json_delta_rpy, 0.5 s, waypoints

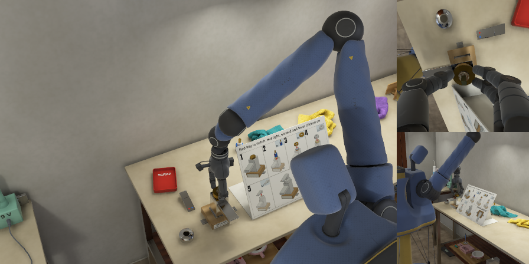R 536 -13 153, 0 0 -100, 92 -39 0, 39, tips 0 -31 175, 15 30 177, -15 31 178. Camera -303 623 1316, 64 -42 -64, -56 -83 -2

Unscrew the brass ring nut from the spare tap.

{"arm": {"position": {"x": -1.8, "y": -1.6, "z": -0.1}, "rotation": {"roll": -0.1, "pitch": 0.2, "yaw": 0.6}, "grip": 0.27, "thumb": {"thumb_x": 0.0, "thumb_y": -1.1, "thumb_z": 0.0}, "index": {"index_x": 0.0, "index_y": 2.1, "index_z": 0.1}, "middle": {"middle_x": 0.0, "middle_y": 2.1, "middle_z": 0.1}}}
